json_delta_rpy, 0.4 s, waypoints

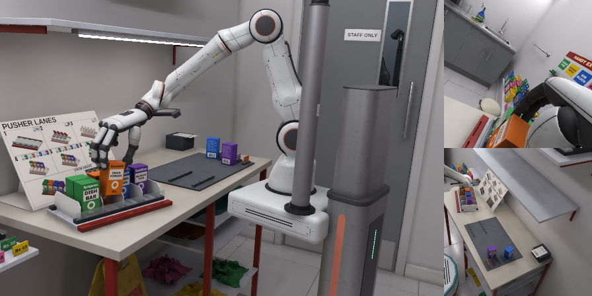R 447 426 163, 1 30 -95, 4 95 30, 54, tips 22 27 177, 34 103 178, 9 103 178, -14 61 80, -31 59 73. Base. Camera -583 1188 513, 61 -76 -22, -77 -63 5

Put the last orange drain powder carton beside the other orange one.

{"arm": {"position": {"x": 6.2, "y": 0.0, "z": -41.4}, "rotation": {"roll": -0.4, "pitch": 0.0, "yaw": -0.1}, "grip": 0.29, "thumb": {"thumb_x": 0.8, "thumb_y": 10.8, "thumb_z": -1.4}, "index": {"index_x": -0.4, "index_y": -4.6, "index_z": -0.7}, "middle": {"middle_x": 0.1, "middle_y": -4.8, "middle_z": -1.8}, "ring": {"ring_x": -0.5, "ring_y": -0.1, "ring_z": 0.2}, "little": {"little_x": 0.6, "little_y": -0.1, "little_z": 0.1}}}
